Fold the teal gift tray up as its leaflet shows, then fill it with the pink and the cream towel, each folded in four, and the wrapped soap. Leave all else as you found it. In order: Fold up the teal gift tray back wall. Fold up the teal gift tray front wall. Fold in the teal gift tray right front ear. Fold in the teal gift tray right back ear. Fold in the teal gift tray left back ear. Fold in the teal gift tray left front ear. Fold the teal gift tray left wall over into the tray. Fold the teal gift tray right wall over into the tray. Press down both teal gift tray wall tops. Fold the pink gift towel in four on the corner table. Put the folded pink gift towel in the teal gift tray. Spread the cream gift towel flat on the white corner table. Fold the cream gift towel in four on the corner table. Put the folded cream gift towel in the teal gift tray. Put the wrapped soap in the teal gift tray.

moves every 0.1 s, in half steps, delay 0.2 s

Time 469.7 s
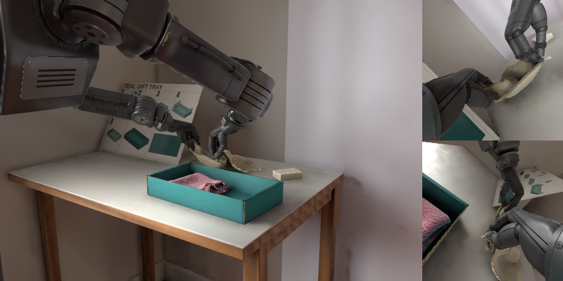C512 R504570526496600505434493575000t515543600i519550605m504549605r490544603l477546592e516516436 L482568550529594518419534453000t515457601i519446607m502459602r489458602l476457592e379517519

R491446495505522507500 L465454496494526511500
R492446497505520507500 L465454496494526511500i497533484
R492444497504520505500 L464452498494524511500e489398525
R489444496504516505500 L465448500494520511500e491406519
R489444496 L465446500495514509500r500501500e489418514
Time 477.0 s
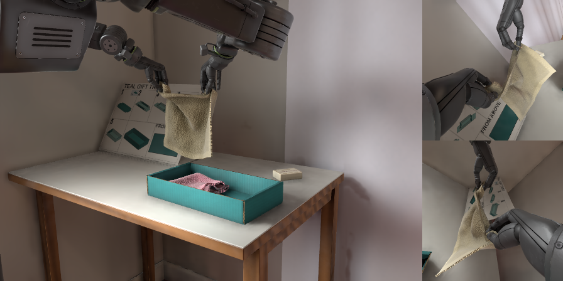C512 R497523532494599512456486589000t515543600i519550605m504549605r489545602l477546592e523488433 L458523549518598509412520456000t515457600i518446607m502459602r489459602l476457592e357467527

R469508525500504500500 L465508509499476503500
R469510525 L465510509499476503500
R467510525500504500500 L464510512501476502500
R467512524502504499500 L463512514501476502500
R463514525 L460514518500482500500e482502495
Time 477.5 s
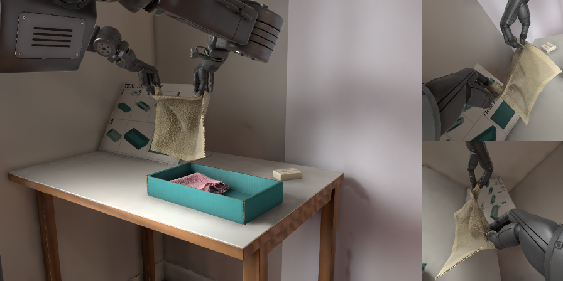C512 R491525537494599512458486590000t515543600i519550605m504549605r489545602l477546592e520488438 L452525551515598510420518442000t515457600i518446607m502459602r489459602l476457592e353469526

R457516526502504499500 L455516522500488500500
R449522527500504500500 L449522527
R445526529500504500500 L445526529
R448530525500504500500 L449530527
R457530521 L457530521
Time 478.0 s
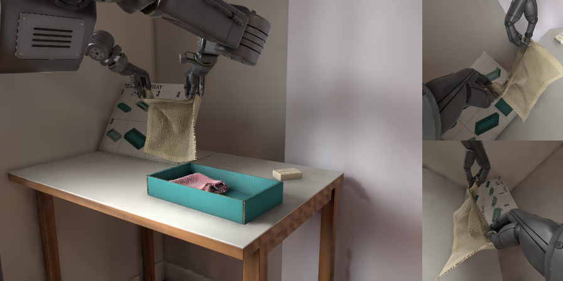C512 R484528543494599513460486591000t515543600i519550605m504549605r489545602l477546592e514490444 L444528555513598512427518434000t515457600i518446607m502459602r489459602l476457592e348470524

R470530511502504499500 L470530511499492503500
R480528500502504499500 L478528501499486503500
R486528489502504499500e497510499 L485528491497480503500
R487528480500504500500 L487526486497476503500
R483528472 L487526482497476503500
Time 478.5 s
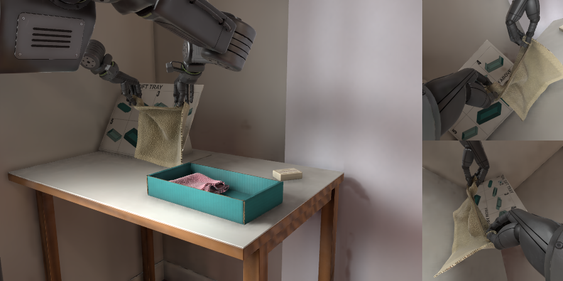C512 R475535547495599513462486592000t515543600i519550605m504549605r489545602l477546592e508493449 L435535560512599512430517431000t515457600i518446607m502459602r489459602l476457592e343472522

R481526467501504502500 L486526478499476503500i497534483
R479526461 L483526472499480503500
R479524457502504499500 L482526469498484501500
R473526449 L478524460
R468524442500504500500 L473526453
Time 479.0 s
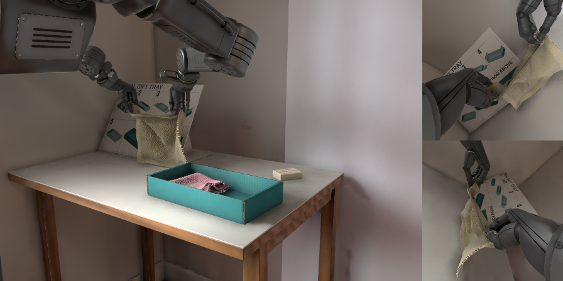C512 R472540543495599513464486592000t515543600i519550605m504549605r489545602l477546592e510496446 L433540557509599512440515421000t515457600i519446607m502459602r489459602l476457592e343476522

R464526437 L468524448e477508488
R463524436501504502500 L468526447e475506487
R463526436 L468526448
R465528437500504500500 L469530450
R467532440500504500500 L470532452
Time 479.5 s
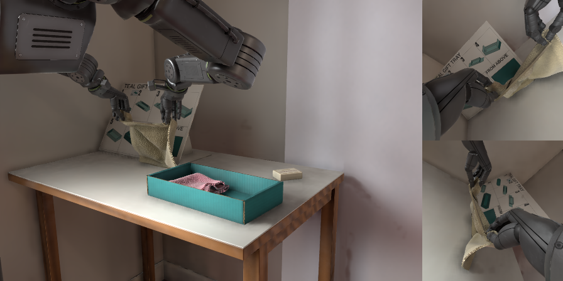C512 R465546532495599514467485593000t515542600i519550605m504549605r489545602l477546592e512502439 L427545548508599511444514418000t515457600i519446607m502459602r489459602l476457592e339478520

R468534442 L472532451
R468534442 L473534453
R466536443501502502500 L473536455
R467536445501504502500 L473538455
R469538446e491532469 L474538457
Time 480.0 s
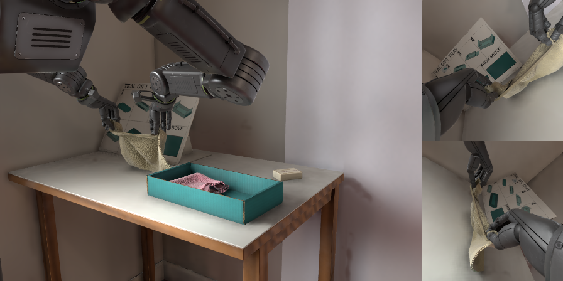C512 R459552520496599514469485594000t515542600i519550605m504549605r489545602l477546592e513509431 L421552539508599511444514418000t515457600i519446607m502459602r489459602l476457592e334481517

R470540448500504500500e491532469 L475540459
R471542449e489532470 L475540459
R473544453500504500500e484534470 L476542460
R474544457e483532471 L477544462
R476544460500504500500e483530471 L479546463
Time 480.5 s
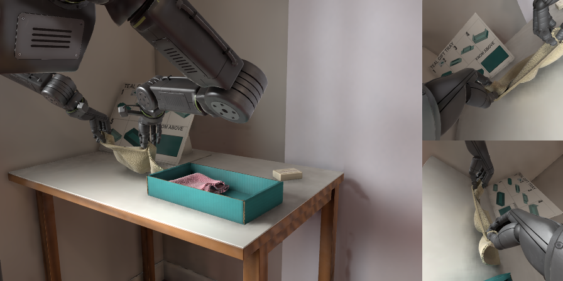C512 R452560510495599515471484594000t515542600i519550605m504549605r489545602l477546592e511516425 L416560531508599511444514418000t515457600i519446607m502459602r489459602l476457592e332485514

R477546462502504499500e481530471 L479548463
R479546463 L480546465
R480544465 L482544469
R482542469500504500500 L483540472e505516498
R483538472 L484536474
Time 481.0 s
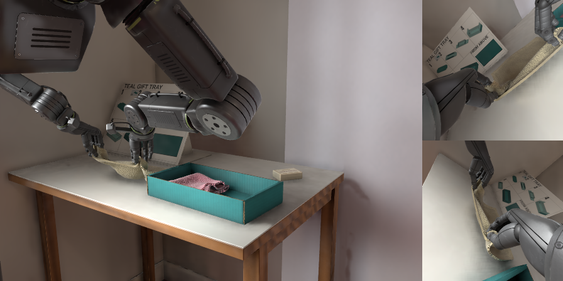C512 R447569502496599515473484595000t515542600i519550605m504549605r489545602l477546592e507522419 L411569524508599511444514418000t515457600i519446607m502459602r489459602l476457592e331489512

R487534475501504502500 L488532477
R488530479 L488530479
R489526481503504501500 L490526483
R491522484 L492522486
R494518485502504499500 L494518487
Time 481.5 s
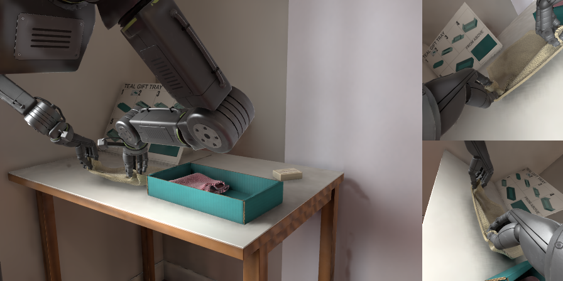C512 R444577497496599516475484596000t515542600i519550605m504549605r489545602l477546592e504526414 L409577519508599511444514418000t515457600i519446607m502459602r489459602l476457592e332493512

R495514489 L496514491
R496510491500504500500 L497510493
R497506493 L498506495
hold
R500502496
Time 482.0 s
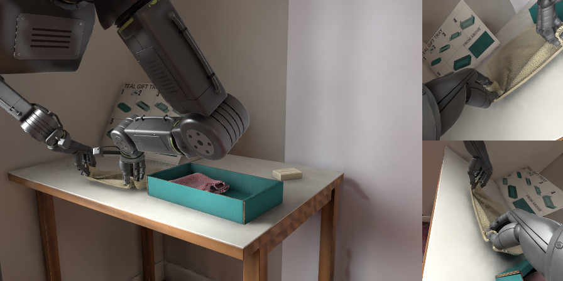C512 R443581495496599517477483596000t515542600i519550605m504550605r489545602l477546592e501529411 L407581517508599511444514418000t515457600i519446607m502459602r489459602l476457592e333495511

hold
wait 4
R501498497
R503498497
hold
hold
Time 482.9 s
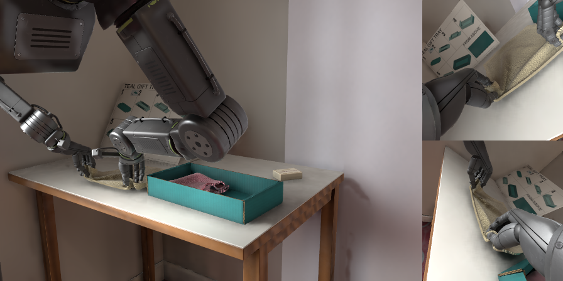C512 R442581494496599517478483596000t515542600i519550605m504550605r489545602l477546592e500529411 L407581517508599511444514418000t515457600i519446607m502459602r489459602l476457592e333495511

hold
Rt504530477i497474487 Lt505469475i497532484
R501496497t502522486i497480492m499490495r500501500l500501500 L499496498t502477484i497527488m501503498r500498500l500499500
R500494496t499502499i498491497m499497498r500504500l500505500 Lt499498498i498513495m501495501r500493500l500494500
R500492496t498488504i498499500m500500499r500506500l500506500 L499494498t498511503i499506498m501493503r500493500
R500492496t498481504i498504500m501505500r500509500l500506500 L497494497t497520504i499500498m500486503r500490500l500489500
R500492496i498500500m501501500r500504500 L497494497t497518505i499504499m501489504r500496500l501496500
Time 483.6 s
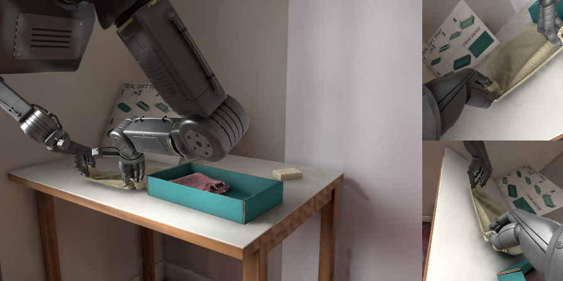C512 R443581494496599517478483596000t515542601i520551606m503550606r489546602l477547592e501529410 L407581517508599511444514418000t515457600i519446607m503459602r489457602l476455592e332495511

R498492496t499486501i499506500m500506500r500506500l500507500 L497494497t497520503i499498499m501486503r500493500l500493500
R498492496t500497501i500501500m500502500r500501500l500504500 L498494496t499505500i499499499m501492501r500497500l500497500
Rt500495500i500506500m500506500r500506500l500507500 L499494498t500505499i500492499m500493499r500492500l500492500
R500494496t500500499i500502500m500502500r500502500l500503500 L499494498t501498499i500497500m500501499r500497500l500497500
R500494496t500494500i500507500m500507500r500507500l500507500 L499494498t500504500i500493501m499497500r500493500l500493500
